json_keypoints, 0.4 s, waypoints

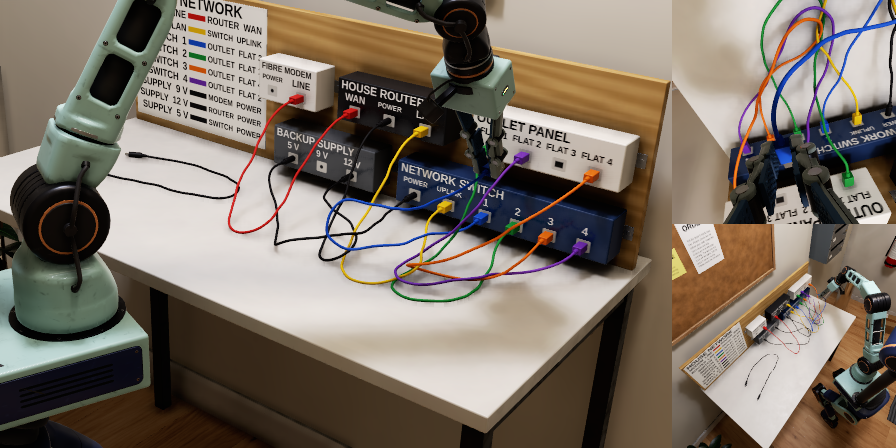R 624 -135 1015, 45 18 -87, -35 94 1, 15. Base. Camera -301 -1101 1492, 52 75 -41, 83 -55 4
{"arm": {"points": [569.8, -156.5, 1120.2, 630.4, -150.9, 1015.3, 618.1, -118.4, 1015.7]}, "base": [0.0, 0.0, 0.000]}

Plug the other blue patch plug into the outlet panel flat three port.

{"arm": {"points": [570.2, -156.6, 1119.9, 628.2, -144.2, 1015.1, 621.0, -125.4, 1015.3]}, "base": [12.5, -37.3, 0.000]}
